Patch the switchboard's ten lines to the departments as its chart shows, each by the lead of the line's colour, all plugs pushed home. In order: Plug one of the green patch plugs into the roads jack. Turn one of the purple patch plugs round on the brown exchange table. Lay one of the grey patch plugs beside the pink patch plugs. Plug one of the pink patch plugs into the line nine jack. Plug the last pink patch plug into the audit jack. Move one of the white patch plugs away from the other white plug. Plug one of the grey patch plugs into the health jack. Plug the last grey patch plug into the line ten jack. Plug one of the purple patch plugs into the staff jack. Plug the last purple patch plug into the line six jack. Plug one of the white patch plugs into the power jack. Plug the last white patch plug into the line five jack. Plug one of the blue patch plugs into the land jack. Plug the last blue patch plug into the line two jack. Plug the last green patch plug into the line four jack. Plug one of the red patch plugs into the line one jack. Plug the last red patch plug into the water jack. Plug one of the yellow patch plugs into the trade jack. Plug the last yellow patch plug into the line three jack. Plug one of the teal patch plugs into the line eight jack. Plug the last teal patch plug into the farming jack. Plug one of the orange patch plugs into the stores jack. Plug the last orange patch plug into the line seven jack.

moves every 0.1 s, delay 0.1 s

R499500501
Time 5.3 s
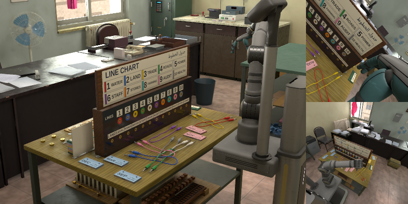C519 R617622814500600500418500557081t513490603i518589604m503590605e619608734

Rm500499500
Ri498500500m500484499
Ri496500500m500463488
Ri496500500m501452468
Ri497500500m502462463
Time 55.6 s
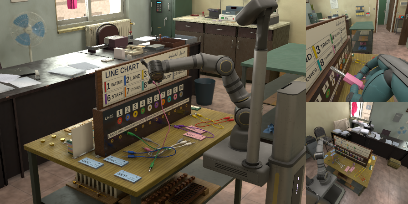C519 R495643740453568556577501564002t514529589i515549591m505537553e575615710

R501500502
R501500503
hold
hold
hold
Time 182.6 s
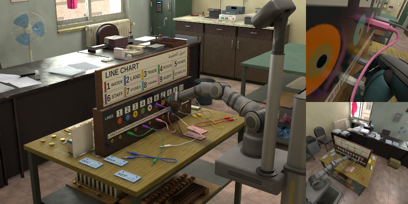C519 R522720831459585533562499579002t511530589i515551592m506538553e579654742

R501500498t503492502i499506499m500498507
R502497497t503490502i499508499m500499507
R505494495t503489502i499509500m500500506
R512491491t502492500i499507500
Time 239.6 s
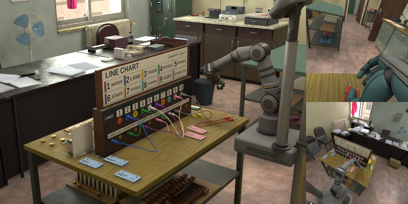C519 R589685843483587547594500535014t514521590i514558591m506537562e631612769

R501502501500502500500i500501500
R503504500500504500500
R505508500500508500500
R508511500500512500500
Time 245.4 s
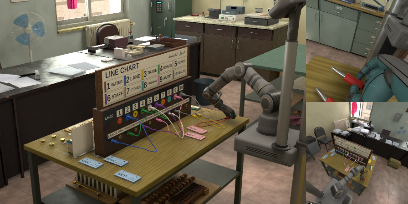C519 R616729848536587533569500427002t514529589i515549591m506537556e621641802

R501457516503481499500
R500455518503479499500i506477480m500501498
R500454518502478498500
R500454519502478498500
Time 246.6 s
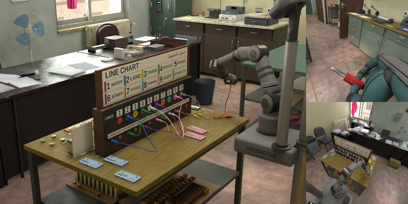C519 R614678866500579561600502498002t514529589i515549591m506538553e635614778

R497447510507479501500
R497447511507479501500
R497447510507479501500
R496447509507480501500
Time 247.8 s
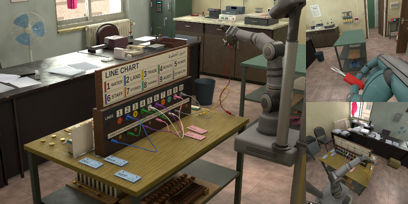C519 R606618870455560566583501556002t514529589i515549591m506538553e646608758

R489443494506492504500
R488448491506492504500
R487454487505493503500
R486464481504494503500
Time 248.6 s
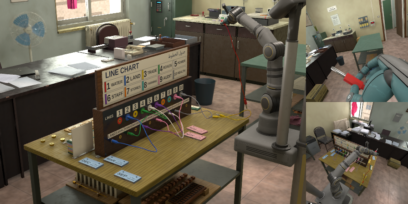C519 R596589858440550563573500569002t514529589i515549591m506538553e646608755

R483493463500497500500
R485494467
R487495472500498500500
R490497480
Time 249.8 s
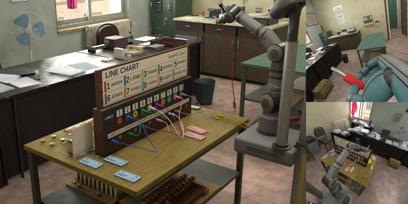C519 R588586840438550560570501572002t514529589i515549591m506538553e649608748

R499500502
hold
hold
hold
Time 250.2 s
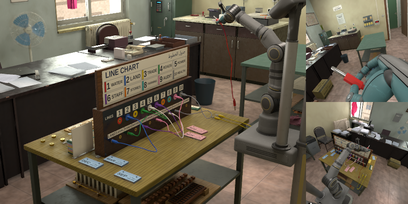C519 R588586840438550560570501572002t514529589i515549591m506538553e649608749

hold
hold
hold
hold
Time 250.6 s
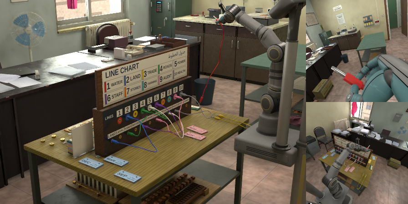C519 R588586840438550560570501572002t515529589i515549591m506538553e649608749

B500505500
B500513500
R499500499 B500524500
B499534500
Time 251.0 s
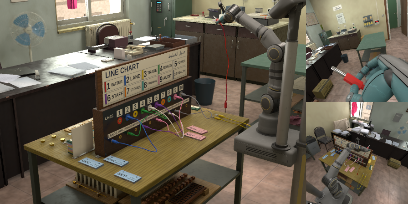C519 R586586838438550560570501572002t515529589i515549591m506538553e646608745

B499543500
B499551500
B499558500
B499563500
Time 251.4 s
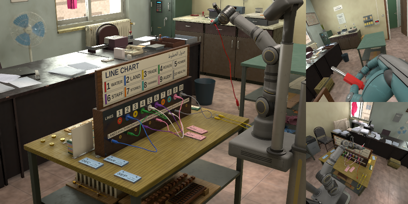C519 R575586823438550560570501572002t515529589i515549591m506538553e634608729

B499568500
B499571500
B499573500
B499573500
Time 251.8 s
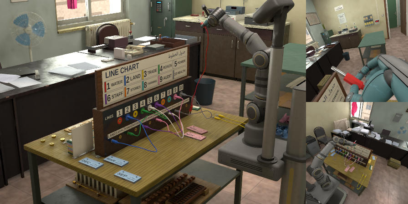C519 R558586800438550560570501572002t515529589i515549591m506538553e616608706

B499572500
B499569499
B499565499
B499560500
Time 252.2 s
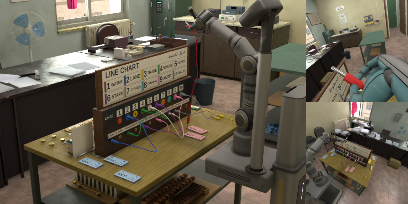C519 R540586777438550560570500572002t515529589i515549591m506538553e599608683

B499553500
B499545500
B499537500
B499528500
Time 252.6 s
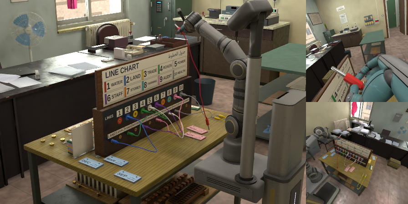C519 R527586760438550560570500572002t515529589i515549591m506538553e587608668

B500517500
B500507500
hold
hold
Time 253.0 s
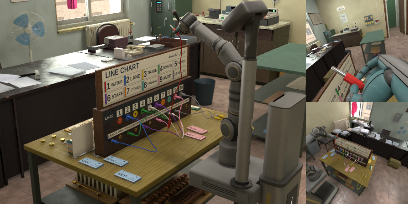C519 R524586755438550560570501572002t515529589i515549591m506538553e584608664

hold
hold
hold
hold
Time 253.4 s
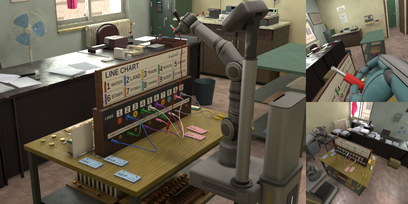C519 R524586755438550560570501572002t515529589i515549591m506538553e585608664

hold
R498502503t506524485
R496505505
R492509509
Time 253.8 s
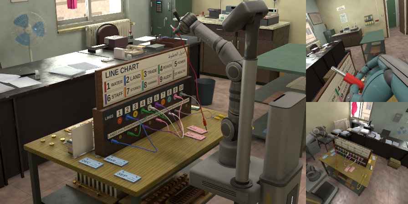C519 R524586756438550560570501572002t515529589i515549591m506538553e584608664

R489513513
R485518517
R482522519
R481524520
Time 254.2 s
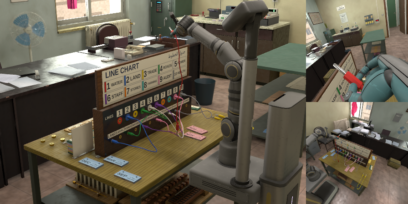C519 R519591760438550560570501572002t518529589i515549591m506538553e582608667

R483525519
R487527515
R490529511
R495531503500501499500
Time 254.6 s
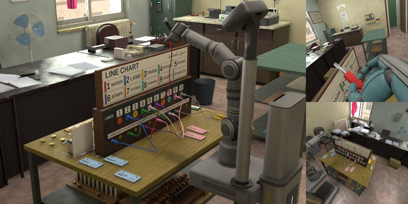C519 R514601766438550560570501572002t518529589i515549591m506538553e581608670

R500532495
R504534485499501498500
R508535477497501498500
R510536469496501496500
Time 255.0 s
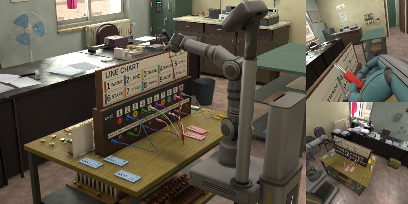C519 R514612764439551561570500571002t518529589i515549591m506538553e584608665

R512537463495501496500
R512538459494501495500t501524485i506477479
R512539457494502495500
R509542458494502494500
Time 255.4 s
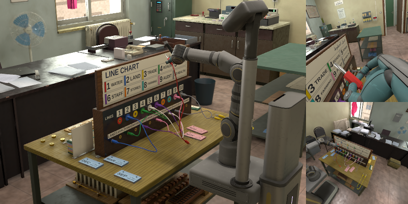C519 R518626750442557558571500570002t518529589i515549591m506538553e590609655

R507544459494501494500e511507479
R503546460493500493500e509506483
R500548461492500493500
R496550463492500493500
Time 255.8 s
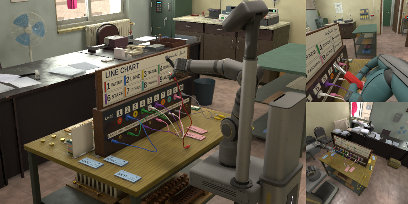C519 R520642735448565555572500569002t517529589i515549591m506538553e594611648

R493551466492500494500
R487551473493499493500
R481552479493498493500
R473552487493497493500
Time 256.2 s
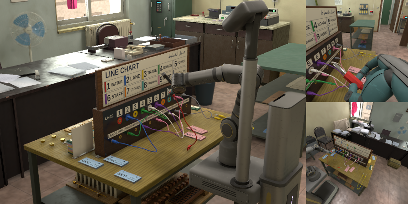C519 R518661723453574549572499570002t517529589i515549591m506538553e591610652

R467552494492497494500
R461549501492496494500
R458546507493496494500
R455539513493495493500
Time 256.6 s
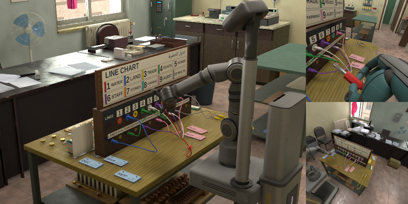C519 R506679720458581540569500572002t517529589i515549591m506538553e576608671

R452533519494495493500
R449526526494495493500
R448522531494495494500
R449517533494495495500
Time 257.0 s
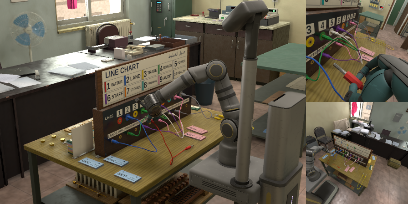C519 R489691726464588531565499576002t517529589i515549591m506538553e558618690

R453514533495495495500
R460510529497496496500
R468507524498497498500
R479504517t501523485i506476478
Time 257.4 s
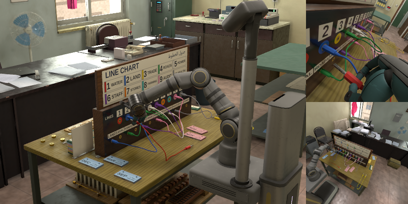C519 R473697736469592524561500579002t517529589i515549591m506538553e546630698

R487501511500499500500
R494500506
hold
hold
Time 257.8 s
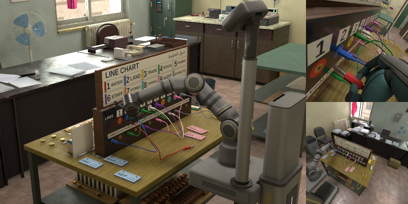C519 R468698740469592523561500580002t515529589i516549591m506538553e543633699

hold
hold
hold
R501498500
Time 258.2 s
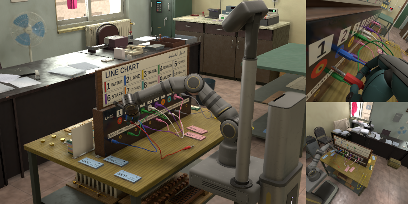C519 R468698740469592524560500580002t515529589i516549591m506538553e543633699

hold
hold
hold
R498500499
R496500497500499500500
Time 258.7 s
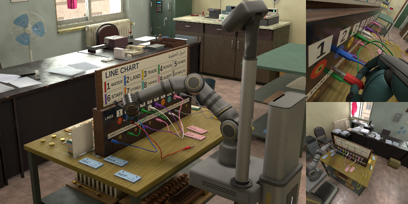C519 R468698740469592524560500580002t514529589i516549591m506538553e543633699

R494501495
R494501496500498500500
R494501498
R495500501
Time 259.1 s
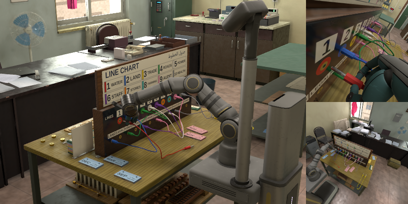C519 R466698738469592523559500581002t514529589i516549591m506538553e542634698

R495499504
R495499506
R493500507
R492500507
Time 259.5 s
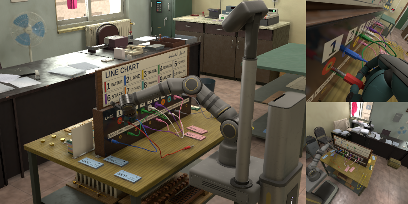C519 R464698739468592523559500581002t514529589i516549591m506538553e540636698

R492500507
R492499507
R491499507
R490499508
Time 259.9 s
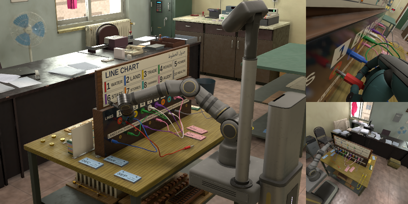C519 R461698741469592523559500581002t514529589i516549591m506538553e538640698

R489500509
R489499509
R488500510
R489500509
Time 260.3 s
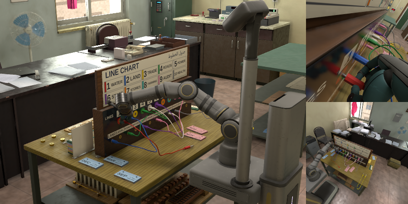C519 R458698744469592523559500581002t513529589i515549591m506538553e535644698

hold
Rt506524484i506476481
hold
hold
R498500503t504513493i503486491
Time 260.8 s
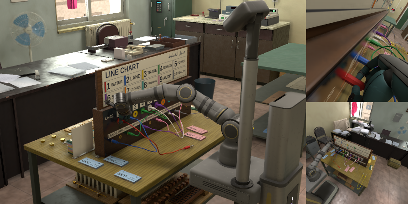C519 R457698744469592523559500580002t512529589i515549591m506538553e534645698

R501500501t501500500i500499500
R502500500t500499500i500501500
R502499499t500499500
R504497498t500498499i500501499
